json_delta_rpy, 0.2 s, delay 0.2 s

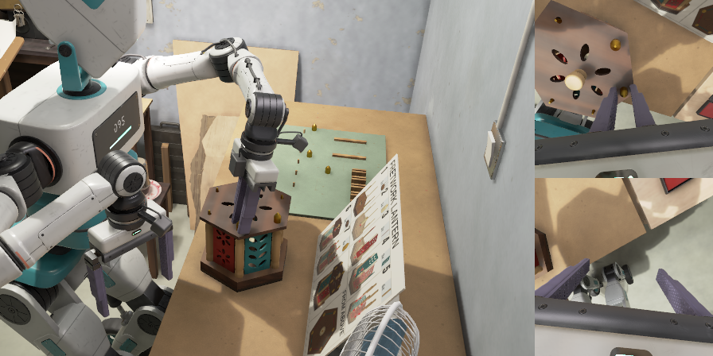R 319 -299 148, 0 0 -100, -50 -87 0, 128. L 453 -85 177, -13 -11 -99, 61 -79 0, 25. Base. Camera 735 -1008 948, -20 80 -56, 96 27 4

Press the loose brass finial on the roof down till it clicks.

{"left": {"position": {"x": 0.2, "y": 0.2, "z": 13.2}, "grip": 0.16}}
